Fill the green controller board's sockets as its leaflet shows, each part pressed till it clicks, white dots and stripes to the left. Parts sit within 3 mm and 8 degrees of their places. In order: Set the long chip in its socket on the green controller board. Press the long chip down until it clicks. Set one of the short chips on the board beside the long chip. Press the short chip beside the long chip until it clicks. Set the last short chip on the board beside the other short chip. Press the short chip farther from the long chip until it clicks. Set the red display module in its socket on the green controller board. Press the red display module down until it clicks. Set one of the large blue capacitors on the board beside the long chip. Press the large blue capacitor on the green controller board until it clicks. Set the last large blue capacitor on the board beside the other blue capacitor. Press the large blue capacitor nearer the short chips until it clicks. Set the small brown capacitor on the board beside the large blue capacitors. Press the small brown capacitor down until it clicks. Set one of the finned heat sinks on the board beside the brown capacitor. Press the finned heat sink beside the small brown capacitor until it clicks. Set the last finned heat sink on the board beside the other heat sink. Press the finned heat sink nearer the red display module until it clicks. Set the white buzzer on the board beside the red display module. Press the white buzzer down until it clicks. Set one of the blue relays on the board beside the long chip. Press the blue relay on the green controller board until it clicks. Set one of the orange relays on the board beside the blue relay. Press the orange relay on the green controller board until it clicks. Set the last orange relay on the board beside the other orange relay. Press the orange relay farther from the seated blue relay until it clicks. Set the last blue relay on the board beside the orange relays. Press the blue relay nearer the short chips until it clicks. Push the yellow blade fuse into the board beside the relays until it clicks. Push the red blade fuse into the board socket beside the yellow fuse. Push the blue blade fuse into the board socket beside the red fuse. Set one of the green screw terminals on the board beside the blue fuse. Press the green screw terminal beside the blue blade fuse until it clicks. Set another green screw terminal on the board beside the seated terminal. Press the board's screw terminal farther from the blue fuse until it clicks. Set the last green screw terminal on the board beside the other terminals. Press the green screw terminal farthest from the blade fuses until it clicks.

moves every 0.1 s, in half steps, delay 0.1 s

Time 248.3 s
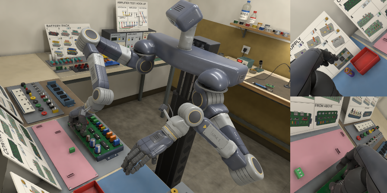C528 R446665455500600500407500536019t515524624i515570626m506544574r490540566l479539559e445575507 L516638386483598490586520547096t515512623i521394624m504394625r487393622l472396602e611638391

R495502464498430500500
R497504465498430500500e489508534
R497506465500432500500e486514536
R495510464498434500500
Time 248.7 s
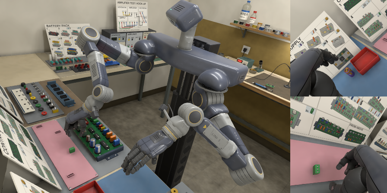C528 R445666445500600501403500478019t515524624i515570626m506544574r490540566l479539559e444574512 L516638386483598490586520547096t515512623i521394624m504394625r487393622l472396602e611638391

R495510464498436500500
R498514471498448500500
R498518481498462500500
R498512491500478500500
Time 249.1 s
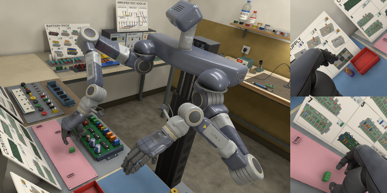C528 R444669438500600500421500439019t515524624i515570626m506544574r490540566l479539559e442576517 L516638386483598490586520547096t515512623i521394624m504394625r487393622l472396602e611638391

hold
hold
hold
R502512502
R503526503498500500500
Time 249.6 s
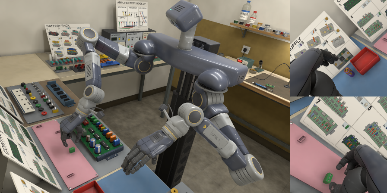C528 R444670437500600500425500434019t515524624i515570626m506544574r490540566l479539559e441577518 L516638386483598490586520547096t515512623i521394624m504394625r487393622l472396602e611638391

R503534503
R502532502t500504500i500494500
R502524502t500505500
R502514502i500493500
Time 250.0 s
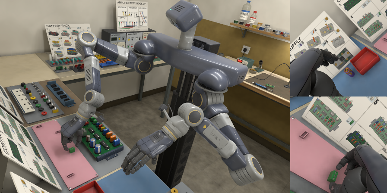C528 R444677437500600500425500434018t515524624i515569626m506544574r490540566l479539559e440582517 L516638386483598490586520547096t515512623i521394624m504394625r487393622l472396602e611638391

Rt500504500i500493500
Rt500504500i501493500
Rt501502500i501496499
R500496502500502500500t501507498i501493497m500500498r500500499l500501499
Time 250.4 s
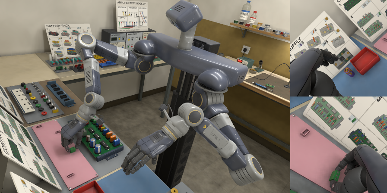C528 R444678437500600500425500434011t515528625i515563627m506544574r490540566l479539559e440584517 L516638386483598490586520547096t515512623i521394624m504394625r487393622l472396602e611638391

R500480508500508500500t501511497i501489496m500500497r500500497l500500497
R503462515498518498500t501512496i502489496
R504456528498536498500t501513497i502488497m500500497r500500497l501500497
R504458540499552496500m500500497r500500497l501501498
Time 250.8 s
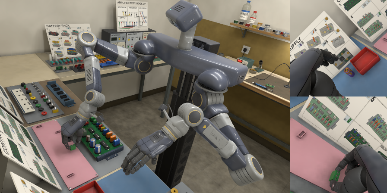C528 R444674439501600499421500439009t515529624i515562625m506544572r490540563l479539557e440581518 L516638386483598490586519547096t515512623i521394624m504394625r487393622l472396602e611638391

R507466546499562496500m500500497l501501498
R506472550498566498500t501512497i502488496m500500497r500500497l500500498
R508478551500566498500
R507482553502566498500m500500497r500501497l500500498
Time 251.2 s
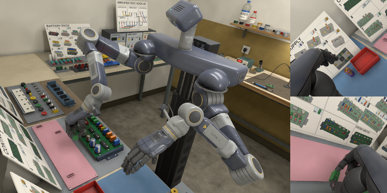C528 R445667446503600497404502473009t515529624i516562626m506544569r490540561l479540555e442577518 L516638386483598490586520547096t515512623i521394624m504394625r487393622l472396602e611638391

R507486553502568500500
R508488551502568500500m500500497r500501498l500501498
R508492551502568498500
R507494553504566499500i501488496m500501497r500501498l500501499
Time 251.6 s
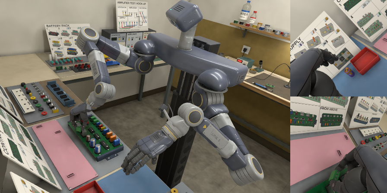C528 R446664457501600496403502522009t515529624i516562626m507544566r490541558l479540553e442576515 L516638386483598490586520547096t515512623i521394624m504394625r487393622l472396602e611638391

R505496552504566499500
R506496550504566499500
R506498548504566499500
R506500548502566498500
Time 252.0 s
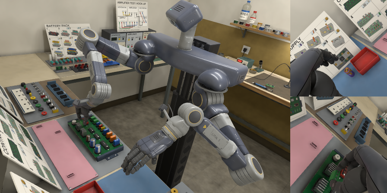C528 R448662470501600498430502571010t515529624i515562626m507545562r490542556l478541551e442578515 L516638386483598490586520547096t515512623i521394624m504394625r487393622l472396602e611638391

R506502550502566498500e498498518
R506502548502566498500e502486519
R507502546502568498500e499494526
R505504546502568498500
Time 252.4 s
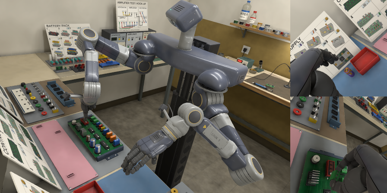C528 R449663479501600500467501594010t515529624i515562626m507545562r490542556l478541551e441577519 L516638386483598490586520547096t515512623i521394624m504394625r487393622l472396602e611638391

R505506544500566498500
R505510544500566498500e490526555
R505512544500566498500e493528562
R505512542500564500500e497530563
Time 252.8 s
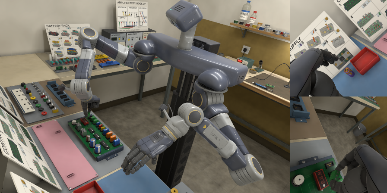C528 R450664490502600500524500597010t515529624i515562626m507545562r490542556l478541551e440580529 L516638386483598490586520547096t515512623i521394624m504394625r487393622l472396602e611638391

R506516538502562502500
R507520534502558502500
R504526528502544500500
R502528519500530500500
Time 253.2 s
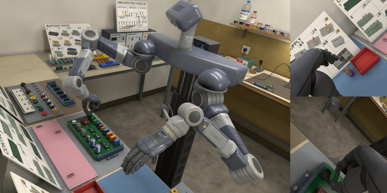C528 R451668498501600500566500575010t515529624i515562626m507545562r490542556l478541551e440585543 L516638386483598490586520547096t515512623i521394624m504394625r487393622l472396602e611638391

R502516509500516500500
R502504502
R502500500
hold
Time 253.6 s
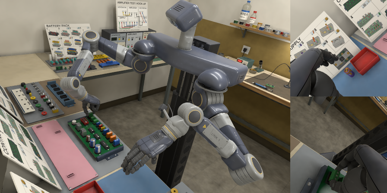C528 R451672500501600500576499565010t515529624i515562626m507545562r490542556l478541551e440587546 L516638386483598490586520547096t515512623i521394624m504394625r487393622l472396602e611638391

R502500502500500502500
R502500500502498502500
R500502500502496502500
R500504500502498502500
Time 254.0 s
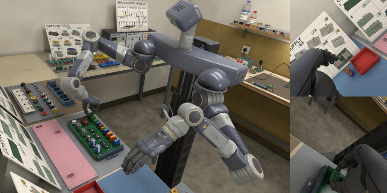C528 R451672500500600501576499565010t515529624i515562626m507545562r490542556l478541551e440587546 L516638386483598490586520547096t515512623i521394624m504394625r487393622l472396602e611638391

R502506500t501509498i502491498r499501500l500501500
R502508500t500503499i500497499r500501500
R500506502t500499500i500501500r500499500l500499500
R502504502t500498500i499502500r500499500l500499500
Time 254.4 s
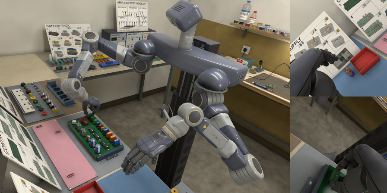C528 R451673500499600501575500566010t515529624i516562626m507545562r490543556l478542551e440587545 L516638386483598490586520547096t515512623i521394624m504394625r487393622l472396602e611638391

Rt500497500i500503500
R500498500t500496500i500504500
Rt500494500i500507500m500499505r500500503l501499503
R500496500t500497500m500499504r500499504
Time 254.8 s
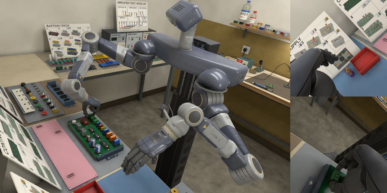C528 R451674500499600501575500566015t515525624i515566626m507545562r490542556l478541551e440588545 L516638386483598490586520547096t515512623i521394624m504394625r487393622l472396602e611638391

R500494500t500499500i500503500m500500506r500499507l501499506
R500482500t500499500i500503500m500500506
R500472500m500500506r500500504
R491478492m500500502r500500502l500500502
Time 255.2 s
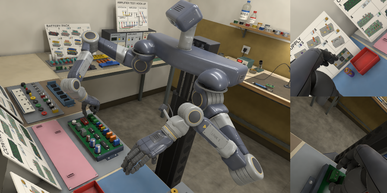C528 R450672500499600501575500566021t515522624i515571626m507544569r490540563l479539557e440587545 L516638386483598490586520547096t515512623i521394624m504394625r487393622l472396602e611638391

R483488484498500500500t500499500m500500502r500500502l500500502
R477498481
R479506481498500500500
R488514489m500500501r500500501
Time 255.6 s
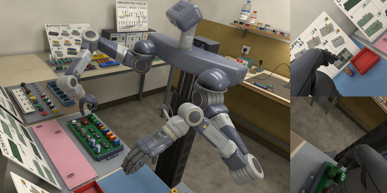C528 R448669497500600500575500566023t515521624i515573626m507544572r490540565l478539559e440586543 L516638386483598490586520547096t515512623i521394624m504394625r487393622l472396602e611638391

R496518499m500499501
R500522502
R498528502
R496534499
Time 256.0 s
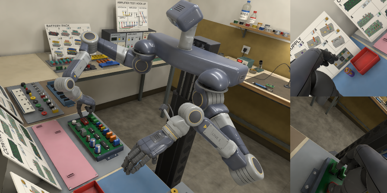C528 R446671495500600501575499566021t515521624i515571625m507543574r490540566l478539559e439588541 L517638386483598490586520547096t515512623i521394624m504394625r487393622l472396602e611638391

R496538501
Ri500503501
hold
R494536499i499505502
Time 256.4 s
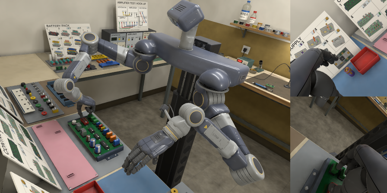C528 R446671496502600503575497566021t515521624i515570624m507543574r490540566l478539559e439589540 L517638386483598490586520547096t515512623i521394624m504394625r487393622l472396602e611638391

hold
R494532499i499505503
R496512499493500505500i500506503
R500490498492498507500t500496500i500510503
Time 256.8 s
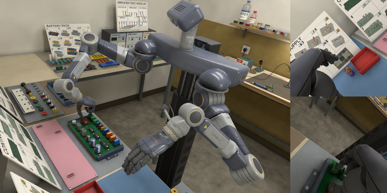C528 R446671495502600503575497566021t515521624i515571624m507543574r490540566l478539559e439589539 L517638386483598490586520547096t515512623i521394624m504394625r487393622l472396602e611638391

R508480502496490518500i500510502e507476516
R517472506498478530500i500505500e505484513
R527474506496466540500i500498499e505488517
R529480506491456541500i500496499e503498517
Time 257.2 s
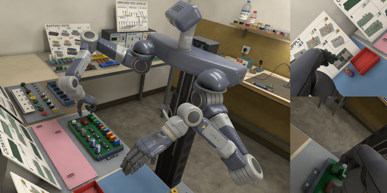C528 R446669495494600501571504570029t515518624i515581627m507543574r490540566l478539559e439586542 L515638386483598491586519547096t515512623i521394624m504394625r487393622l472396602e611638391

R525488507487446534500i500497499e501512523
R523492509483440523500e505516536
R520494510479436510500e514506550
R520494510482434498500e520496561
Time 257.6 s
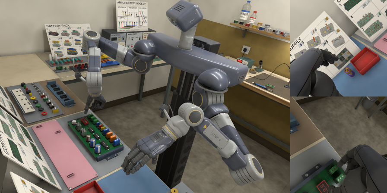C528 R451664495469593482532529590028t515517624i515577625m507543574r490540566l478539559e440587547 L516638386483598490586520547096t515512623i521394624m504394625r487393622l472396602e611638391

R519494508488432487500e522496558
R517494506494432480500
R516494503503434474500
R518496502512436472500e503504507
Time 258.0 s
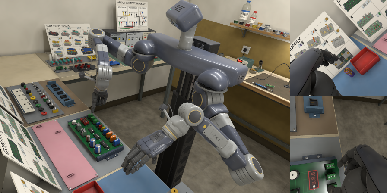C528 R455663496487592462492537593028t515517624i515577625m507543574r490540566l478539559e445586560 L516638386483598490586520547096t515512623i521394624m504394625r487393622l472396602e611638391

R521498498524438472500e483510472
R524498495536442477500e468508430
R530498492548456486500e461490383
R538498494555472499500e472460341
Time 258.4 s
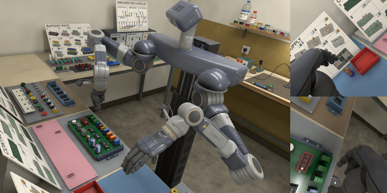C528 R460662497521595476457531585028t515517624i515577625m507543574r490540566l478539559e443587554 L516638386483598490586520547096t515512623i521394624m504394625r487393622l472396602e611638391

R538500496552496515500e496440327
R533500497541516527500e512458349
R525502499529522527500e515488391
R516504501518520520500e513496431
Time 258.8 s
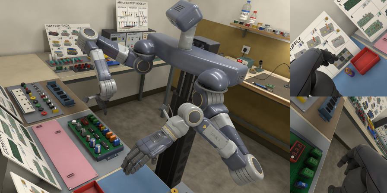C528 R468662497517597519448492585028t515517624i515577625m507543574r490540566l478539559e441578521 L516638385483598490586519547096t515512623i521394624m504394625r487393622l472396602e611638391

R508504502508512510500e510496463
hold
R500500502500500500500
hold
